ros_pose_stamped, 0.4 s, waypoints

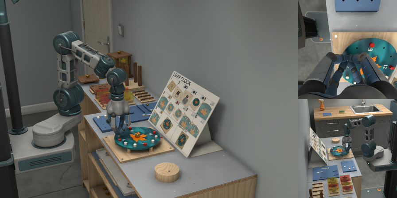R 365 -105 63, 0 0 -100, 72 -69 0, 4, tips 0 -11 157, 12 0 157, 0 12 157, -12 0 157. Base. Camera -140 -1639 871, 37 85 -38, 92 -39 0
pose: {position: {x: 0.3653, y: -0.1051, z: 0.0627}, orientation: {x: -0.920, y: -0.391, z: 0.000, w: 0.000}}
gripper: {position: 0.0042}
thumb: {thumb_x: 0.0000, thumb_y: -0.0113, thumb_z: 0.1573}
index: {index_x: 0.0115, index_y: 0.0000, index_z: 0.1574}
middle: {middle_x: 0.0000, middle_y: 0.0119, middle_z: 0.1566}
ring: {ring_x: -0.0120, ring_y: 0.0000, ring_z: 0.1570}
base: {forward: 0.0000, left: 0.0000, turn_left: 0.000}

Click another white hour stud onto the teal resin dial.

pose: {position: {x: 0.3671, y: -0.0962, z: 0.0672}, orientation: {x: -0.920, y: -0.391, z: 0.000, w: 0.001}}
gripper: {position: 0.0214}
thumb: {thumb_x: 0.0000, thumb_y: -0.0205, thumb_z: 0.1581}
index: {index_x: 0.0199, index_y: 0.0000, index_z: 0.1576}
middle: {middle_x: 0.0000, middle_y: 0.0202, middle_z: 0.1579}
ring: {ring_x: -0.0203, ring_y: 0.0000, ring_z: 0.1573}
base: {forward: 0.0001, left: 0.0000, turn_left: 0.000}
